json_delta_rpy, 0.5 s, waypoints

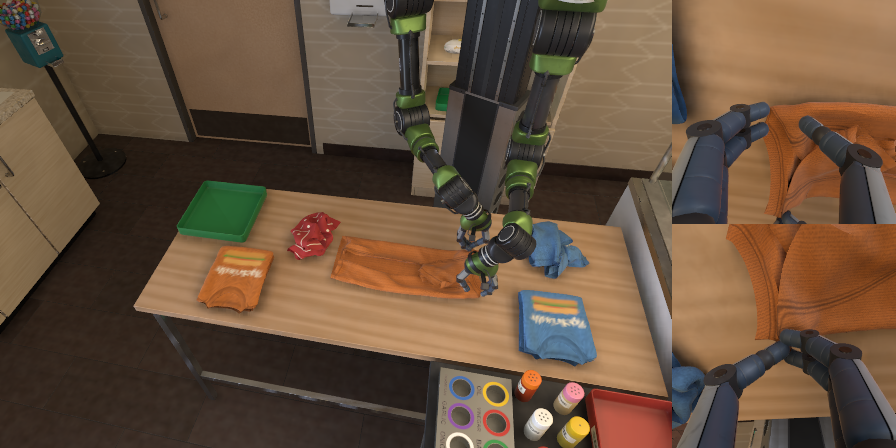R 295 202 70, -1 3 -100, 43 -90 -3, 0, tips 0 -3 140, 12 5 143, -12 6 144. L 424 289 55, -1 2 -100, 49 -87 -2, 30, tips 0 24 146, 12 -23 147, -12 -23 147. Base. Camera 1246 515 1190, -50 -47 -73, -64 77 -6

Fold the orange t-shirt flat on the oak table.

{"right": {"position": {"x": 0.0, "y": 0.0, "z": -0.1}, "thumb": {"thumb_x": 0.0, "thumb_y": 18.8, "thumb_z": -11.4}, "index": {"index_x": 0.0, "index_y": -16.0, "index_z": -8.4}, "middle": {"middle_x": 0.0, "middle_y": -17.0, "middle_z": -9.4}}, "left": {"position": {"x": -8.2, "y": -3.6, "z": -10.1}, "grip": 0.24, "thumb": {"thumb_x": 0.0, "thumb_y": 0.2, "thumb_z": 0.0}, "index": {"index_x": 0.0, "index_y": -0.3, "index_z": 0.0}, "middle": {"middle_x": 0.0, "middle_y": -0.3, "middle_z": 0.0}}, "base": {"forward": 0.0, "left": 0.1, "turn_left": 0.0}}
